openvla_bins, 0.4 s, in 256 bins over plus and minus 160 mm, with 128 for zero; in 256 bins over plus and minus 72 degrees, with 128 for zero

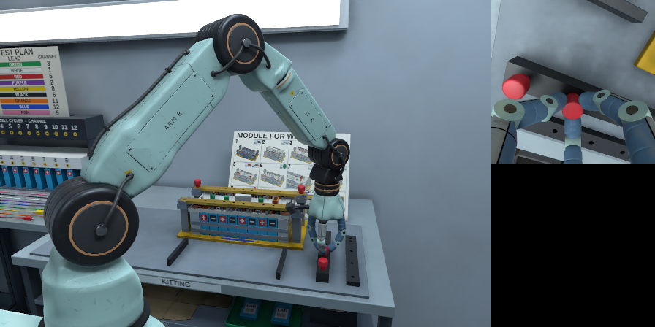R 200 214 908, 2 96 28, 37 -26 89, 15, tips 0 -16 146, 13 8 146, -14 8 146. Base. Camera 526, -3 -96 -28

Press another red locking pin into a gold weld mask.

118 104 126 128 128 128 0 128 128 128 128 128 128 128 128 128 128 128 128
